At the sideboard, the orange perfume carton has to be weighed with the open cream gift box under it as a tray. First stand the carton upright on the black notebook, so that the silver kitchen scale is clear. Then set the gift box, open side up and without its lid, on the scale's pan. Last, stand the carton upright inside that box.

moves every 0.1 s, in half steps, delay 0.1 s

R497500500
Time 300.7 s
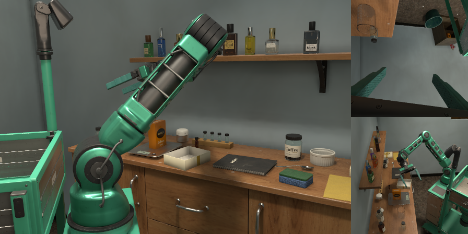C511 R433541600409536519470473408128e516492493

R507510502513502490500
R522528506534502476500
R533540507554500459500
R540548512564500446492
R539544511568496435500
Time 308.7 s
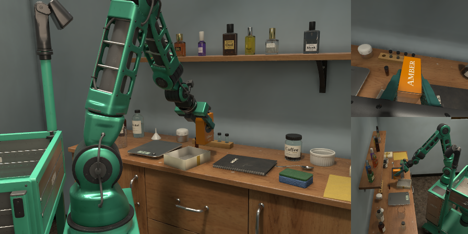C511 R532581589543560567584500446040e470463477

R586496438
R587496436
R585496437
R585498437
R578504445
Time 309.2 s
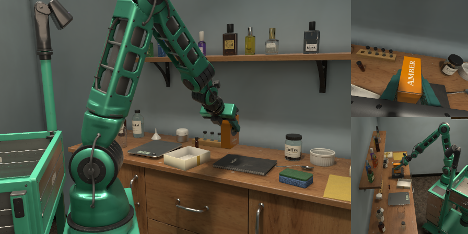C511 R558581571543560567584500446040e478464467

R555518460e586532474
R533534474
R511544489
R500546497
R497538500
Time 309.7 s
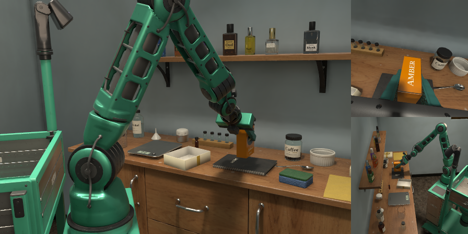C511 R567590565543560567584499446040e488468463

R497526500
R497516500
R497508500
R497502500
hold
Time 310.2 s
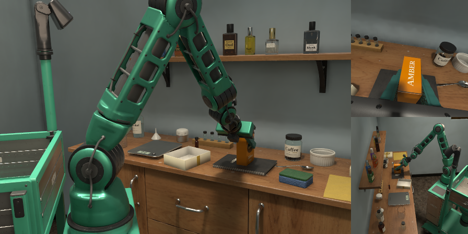C511 R567596565544560567584499446040e495472464

hold
hold
hold
hold
hold
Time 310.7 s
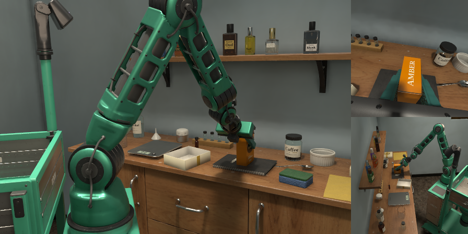C511 R567596565544560567584499446040e496472464

R497494500
hold
hold
hold
R499498498502500499536
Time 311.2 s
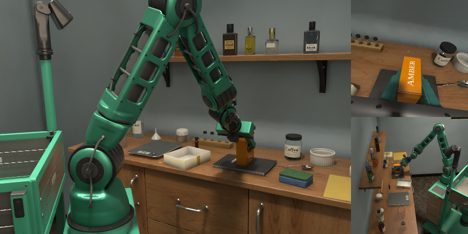C511 R567596565544560567584499446040e495472464

hold
R497496500500500500500
R497496500
hold
hold
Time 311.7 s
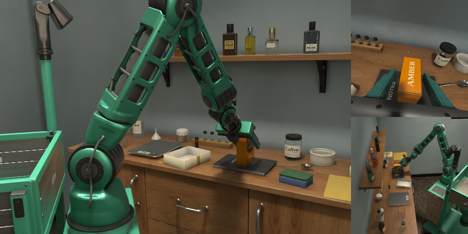C511 R567596565544560567584499446076e496472464

R492488493
R483474481
R470452465
R461436452
R450428448498502501500
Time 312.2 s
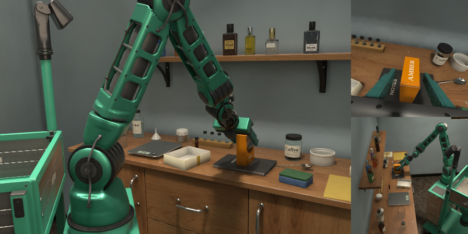C511 R561588558544560567584499446076e482466462

R439432451495506504500
R434450467494508505493
R435474487494508505500
R432502510495508506480
R420522531493510508500
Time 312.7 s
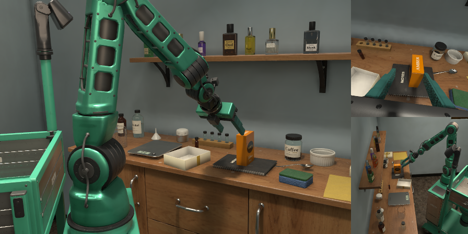C511 R547578551545564562581500441076e455459465

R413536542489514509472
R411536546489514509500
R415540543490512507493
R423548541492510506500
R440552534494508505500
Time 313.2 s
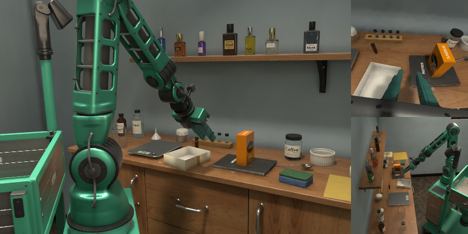C511 R526588562547572551574501432036e449459470

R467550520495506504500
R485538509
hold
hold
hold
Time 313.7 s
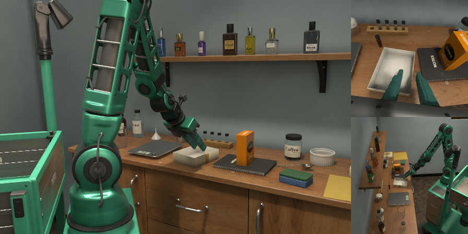C511 R520597566547574548571500430036e464461476

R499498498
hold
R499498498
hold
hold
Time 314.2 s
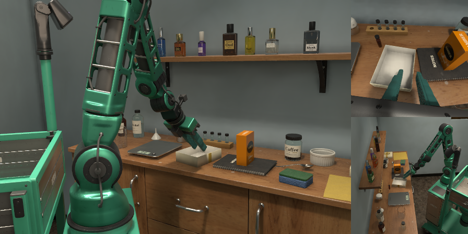C511 R520597566547574548571500430036e464461476

hold
R512496509502502496500
R527492519507502492500e572520515
R542490531513502487500
R548486533515500483500
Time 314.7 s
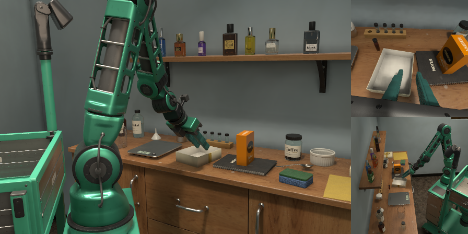C511 R525596570551570551570500429036e470463478

R544488531513500485500
R533490523510502490500
R517492512506502495500
R504496505503500498500
hold
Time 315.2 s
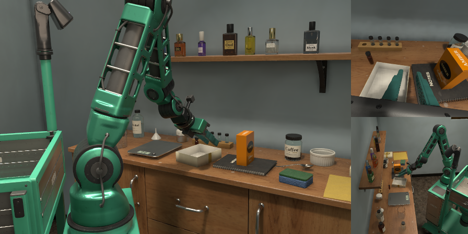C511 R533595575556562555570500429036e478466481

hold
hold
hold
R496498501
R494498502
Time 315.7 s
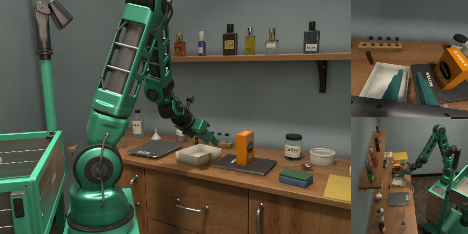C511 R533595575556561555570500429036e478466481

hold
hold
hold
R498516501
R502534503500498500497
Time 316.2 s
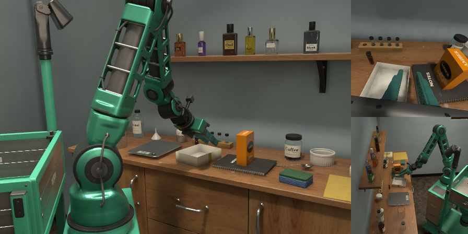C511 R533595575556561555570500429036e478466481

R504544505
R502538503
R500532503
R500524503500500500497
R498514501
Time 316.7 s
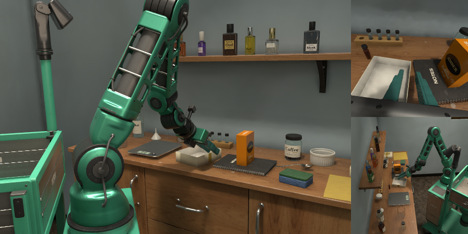C511 R534605576556561556571500429030e489472488

R497508502500500500497
R496504501
R497500500500500500497
R497498500
R497498500500500500497
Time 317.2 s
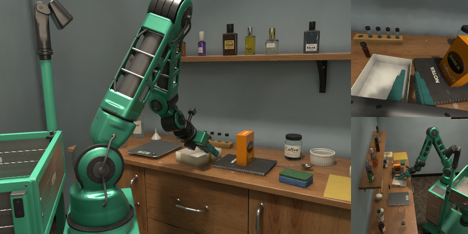C511 R534607576556561556571500429024e492474490

hold
R497498500499500498497
hold
R496500501500500500497
R497500500
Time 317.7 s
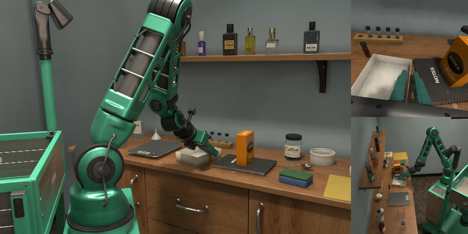C511 R534607576556561556571500430015e492474490

R497498500500500500497
hold
R496498501500500500497
hold
R497500500500500500497
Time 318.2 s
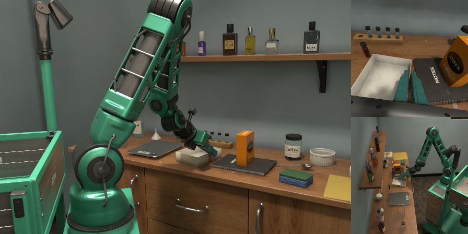C511 R534607576556561556571500430008e492474490

hold
R497496500
R496482501
R491466505500500500497
R483450513
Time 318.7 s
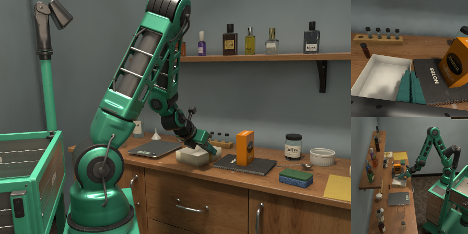C511 R534604576556561556571500430002e489472488

R473446521e478486484
R467456526500500500507
R468474524
R478488517
hold
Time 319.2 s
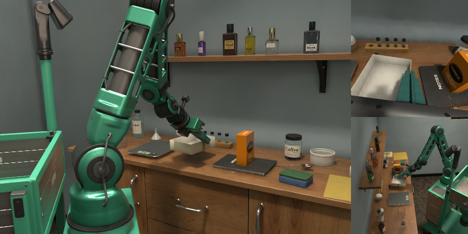C511 R528595582556562556571500429002e480468486

hold
hold
hold
R481498517500498500500
R460498536500496500500
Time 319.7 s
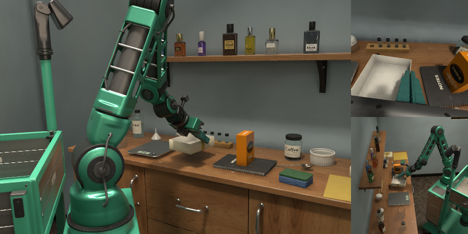C511 R527595583555562556571500430002e480468487

R438498558502492499500
R427500569502488499500
R420500577500484500500
R419498578500482500500
R414498579500482500500e529530551
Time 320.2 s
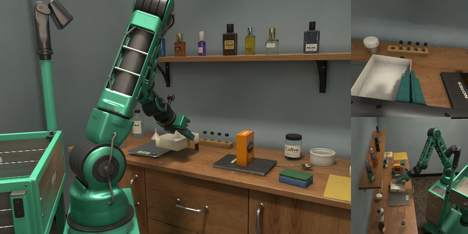C511 R509595601549561562579500438002e480472499

R417500576502484499500
R424502571503488500500
R432506562501492502500
R453516544
R474526522
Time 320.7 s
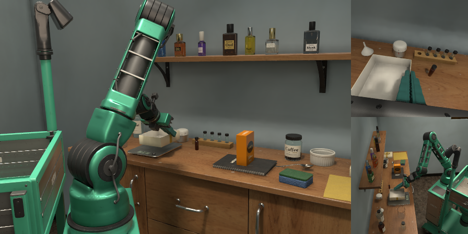C511 R491597617543561566584500446002e480478513

R489528509
R494524502
R499518498
R497514500
hold
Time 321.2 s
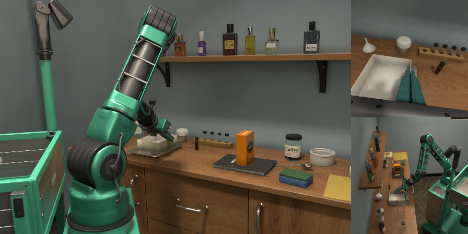C511 R490602619543561567584500446002e481482518

hold
R497498500500500500500
hold
hold
hold
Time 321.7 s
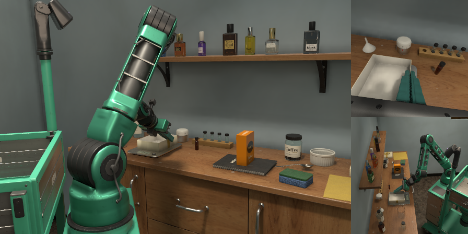C511 R490602619543561567584500446002e481482519

R497498500500500500526
hold
hold
hold
hold
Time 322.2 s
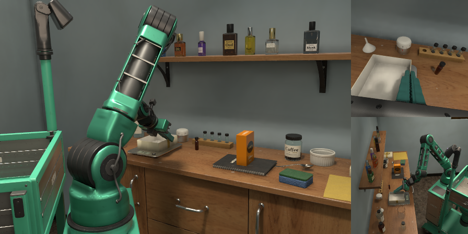C511 R490602619543561567584500446011e481482519

hold
hold
R493484488
R490466475499500498500
R499444453
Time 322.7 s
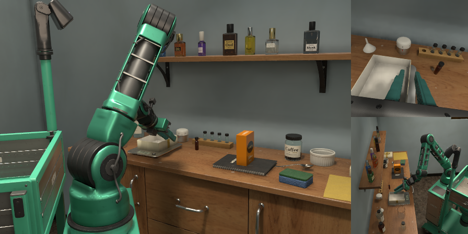C511 R490600617543561567584500446028e480481517

R517432434
R540432421
R558446418500500500503
R572462419
R577472423500500500513
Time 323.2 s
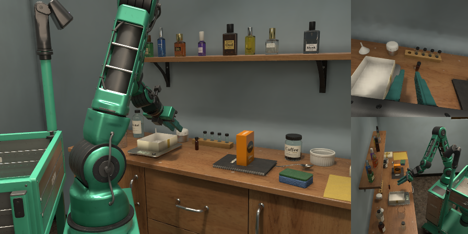C511 R501585597543560567584500446028e467464486

R581478422
R583478421498500501527
R586478421
R584478423500498500514
R583476424
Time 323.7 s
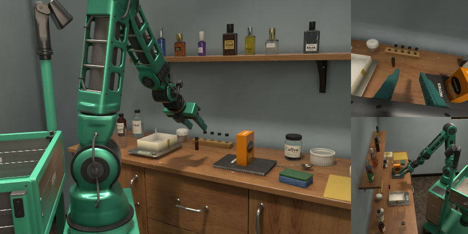C511 R524579577543561566584499446069e454459470

R583476424501500502511
R584478423501500502500
R584480425500498500503
R583486431
R585494437502500499500
